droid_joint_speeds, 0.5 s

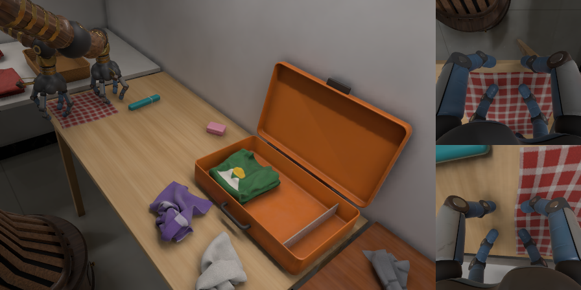R joints -24 51 -67 42 43 -72 -70, 620 275 24, 9 0 -100, -71 70 -6, 70, tips 0 -45 178, 44 0 179, 0 44 179, -45 0 179. L joints 80 58 -136 119 42 -76 15, 361 273 23, -9 0 -100, -71 70 6, 70, tips 0 45 179, 45 0 179, 0 -45 179, -45 0 179. Torso joints 499. Base. Camera 100 -1089 850, 53 59 -61, 78 -62 8

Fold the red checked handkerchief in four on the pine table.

[-0.02, 0.00, 0.01, -0.05, 0.01, 0.03, -0.02, 0.64, 0.000, 0.000, 0.000, 0.000, 0.000, 0.000, 0.000, 0.000, 0.000, 0.000, 0.000, 0.000, 0.00, -0.01, -0.01, -0.03, 0.00, 0.02, -0.01, 0.64, 0.000, 0.000, 0.000, 0.000, 0.000, 0.000, 0.000, 0.000, 0.000, 0.000, 0.000, 0.000, 0.000, 0.000, 0.000, 0.000]
